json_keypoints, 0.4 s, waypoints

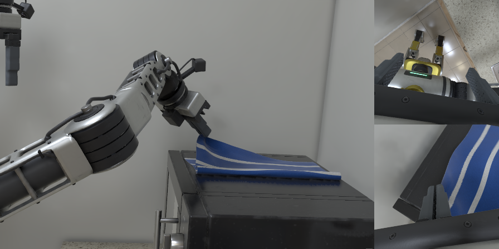R 640 -288 342, 76 -10 -64, -14 -99 0, 2. L 276 -42 443, 0 0 -100, 0 -100 0, 110. Camera -241 -927 536, 78 61 -17, 62 -78 7
{"right": {"points": [548.6, -275.8, 418.8, 641.4, -277.3, 341.9, 638.3, -299.3, 341.9]}, "left": {"points": [276.0, -42.1, 562.9, 276.1, -107.2, 443.0, 276.0, 22.8, 442.8]}}

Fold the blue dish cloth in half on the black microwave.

{"right": {"points": [542.7, -270.9, 412.8, 635.6, -270.8, 335.8, 632.1, -295.9, 335.7]}, "left": {"points": [276.2, -41.8, 562.8, 276.3, -106.9, 442.9, 276.2, 23.1, 442.7]}}
